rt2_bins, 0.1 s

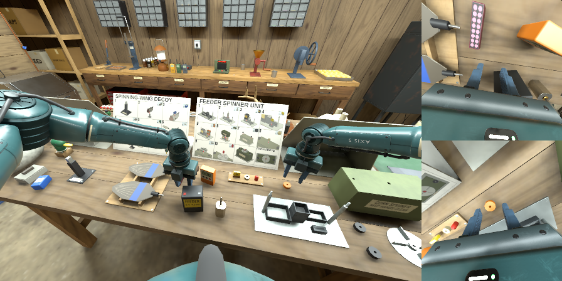R 503 -328 922, 1 1 -100, -51 -86 -1, 46. L 467 102 921, 1 1 -100, -25 -97 -1, 38. Base. Head 0 37. Camera 116 0 1399, 80 0 -61, 0 -100 0

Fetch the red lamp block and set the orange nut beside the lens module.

0 128 128 128 128 128 128 149 138 131 129 128 128 128 167 128 128 128 128 128
